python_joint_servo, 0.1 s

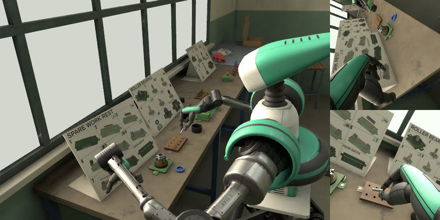R joints 2 53 1 139 35 -72 51, 444 -228 120, 21 23 -95, 97 -13 19, 0, tips 15 38 125, 16 56 126, 7 44 69, -10 41 61, -22 40 55. L joints 52 74 -41 107 103 -66 -73, 496 282 147, 42 7 -91, -2 100 6, 39, tips 15 -10 125, 15 -83 126, 6 -44 74, -10 -40 66, -22 -39 59. Torso joints 275. Base. Camera -14 896 782, 40 -81 -42, -90 -43 -3
right.servo_j([0.029, 0.931, 0.012, 2.431, 0.618, -1.257, 0.888])
right.gripper.move(0.000)
right.move_thumb(0.015, 0.038, 0.125)
right.move_index(0.016, 0.056, 0.126)
right.move_middle(0.007, 0.044, 0.069)
right.move_ring(-0.010, 0.041, 0.061)
right.move_little(-0.022, 0.040, 0.055)
left.servo_j([0.914, 1.288, -0.710, 1.863, 1.792, -1.145, -1.281])
left.gripper.move(0.039)
left.move_thumb(0.015, -0.010, 0.125)
left.move_index(0.015, -0.083, 0.126)
left.move_middle(0.006, -0.044, 0.074)
left.move_ring(-0.010, -0.040, 0.066)
left.move_little(-0.022, -0.039, 0.059)
torso.move(0.275)
base.move(0.000, 0.000, 0.000)

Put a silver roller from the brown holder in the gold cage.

right.servo_j([0.296, 0.989, -0.249, 2.396, 0.709, -1.293, 0.646])
right.move_thumb(0.015, 0.044, 0.123)
right.move_index(0.017, 0.050, 0.124)
right.move_ring(-0.010, 0.042, 0.061)
right.move_little(-0.021, 0.040, 0.055)
left.servo_j([0.914, 1.289, -0.710, 1.863, 1.794, -1.145, -1.283])
left.move_index(0.015, -0.084, 0.126)
left.move_little(-0.021, -0.040, 0.059)
